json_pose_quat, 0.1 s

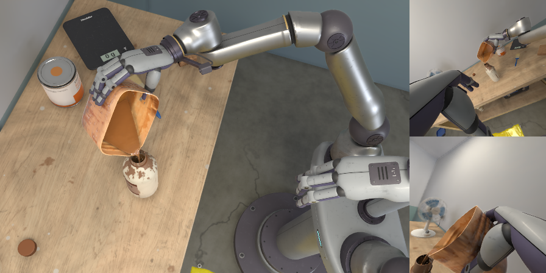R 718 -164 1177, 46 57 -68, 74 18 65, 99, tips 15 -4 137, 28 113 136, 5 109 139, -17 109 136. L 315 65 1296, 0 0 -100, -99 10 0, 106, tips 17 12 136, 28 -115 137, 6 -116 138, -18 -116 134. Camera 617 239 1901, -10 -41 -91, -99 3 10
{"right": {"position": [0.718, -0.164, 1.177], "rotation": [0.041, 0.501, 0.767, 0.399], "gripper": 0.099, "thumb": [0.015, -0.004, 0.137], "index": [0.028, 0.113, 0.136], "middle": [0.005, 0.109, 0.139], "ring": [-0.017, 0.109, 0.136]}, "left": {"position": [0.315, 0.065, 1.296], "rotation": [0.000, 0.671, -0.742, 0.000], "gripper": 0.106, "thumb": [0.017, 0.012, 0.136], "index": [0.028, -0.115, 0.137], "middle": [0.006, -0.116, 0.138], "ring": [-0.018, -0.116, 0.134]}}

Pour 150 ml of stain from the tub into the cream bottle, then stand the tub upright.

{"right": {"position": [0.718, -0.164, 1.178], "rotation": [0.046, 0.499, 0.768, 0.399], "gripper": 0.083, "thumb": [0.018, 0.032, 0.139], "index": [0.032, 0.100, 0.139], "middle": [0.004, 0.084, 0.137], "ring": [-0.020, 0.105, 0.137]}, "left": {"position": [0.314, 0.065, 1.296]}}
